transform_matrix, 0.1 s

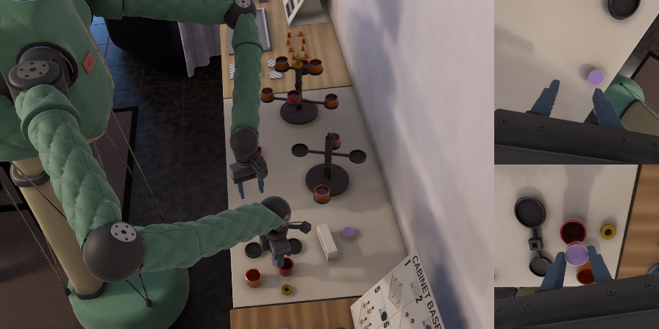R 669 -466 79, 0 -1 -100, 23 -97 1, 35. L 610 -214 94, 2 -8 -100, -96 -26 0, 54. Base. Camera 634 -1354 1397, -2 70 -72, 100 -6 -8
right matrix: 0.974 0.226 0.000 0.669 0.226 -0.974 -0.006 -0.466 -0.002 0.006 -1.000 0.079; gripper: 0.035
left matrix: 0.261 -0.965 0.024 0.610 -0.961 -0.262 -0.083 -0.214 0.087 -0.001 -0.996 0.094; gripper: 0.054
base: 0.000 0.000 0.000

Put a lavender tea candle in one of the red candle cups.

right matrix: 0.974 0.226 0.000 0.669 0.226 -0.974 -0.007 -0.466 -0.001 0.007 -1.000 0.079; gripper: 0.000
left matrix: 0.254 -0.967 0.004 0.582 -0.967 -0.254 -0.020 -0.229 0.020 0.002 -1.000 0.073
